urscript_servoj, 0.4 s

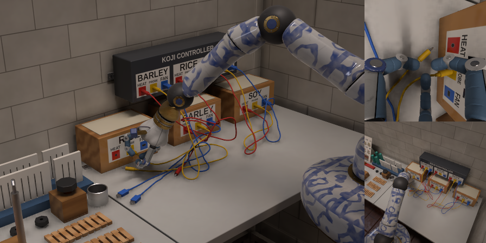R joints -13 55 17 83 -29 11 71, 671 292 841, 46 31 -83, 83 -48 28, 21, tips 0 -19 133, 16 9 132, -15 10 132. Torso joints 535. Base. Camera -500 1107 1548, 70 -60 -38, -65 -76 -1
servoj([-0.2186, 0.9649, 0.2941, 1.4534, -0.5008, 0.1930, 1.2336])
rq_move(217)
set_thumb([0.000, -0.019, 0.133])
set_index([0.016, 0.009, 0.132])
set_middle([-0.015, 0.010, 0.132])
set_torso([0.535])
set_base([0.000, 0.000, 0.0000])

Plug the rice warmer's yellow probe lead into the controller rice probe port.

servoj([-0.5673, 0.8793, -0.0830, 1.6054, -0.3576, 0.0610, 1.5469])
rq_move(214)
set_thumb([0.000, -0.019, 0.132])
set_index([0.017, 0.010, 0.132])
set_middle([-0.018, 0.010, 0.133])
